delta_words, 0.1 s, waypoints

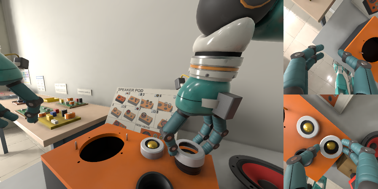R 98 138 182, -4 97 23, 97 -2 23, 52, tips 0 -35 146, 12 34 147, -12 35 147. L -297 90 217, -4 95 29, 99 0 13, 35, tips 0 27 146, 12 -25 147, -12 -25 147. Base. Camera 294, 0 15 99, 100 0 0

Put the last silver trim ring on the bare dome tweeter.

R down 10 tipaway 1 tipright 1 close 15t500516496i500487498m500485497 L right 1 open 1t500500500i500499500m500499500 B500500500
